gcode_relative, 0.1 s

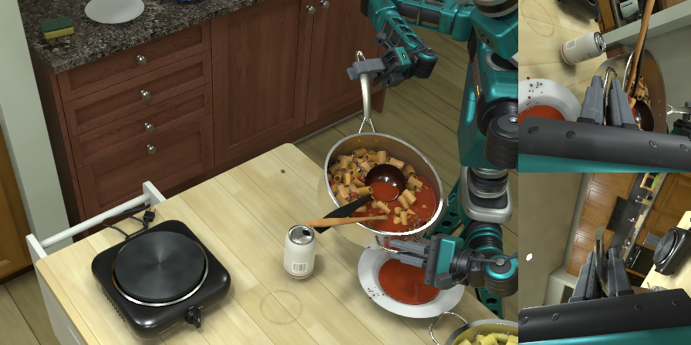R 377 70 333, 75 63 22, 46 -25 -85, 14. L 263 449 175, 88 -40 -25, -2 -58 82, 11. Camera 417 1428 1241, 9 -73 -67, -99 -15 2

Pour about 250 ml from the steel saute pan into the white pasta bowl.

T1 G91 G1 X0.0 Y0.0 Z0.0 A0.0 B0.0 C0.0 S0.5
T2 G91 G1 X0.0 Y0.0 Z0.0 A0.0 B0.0 C0.0 S0.0
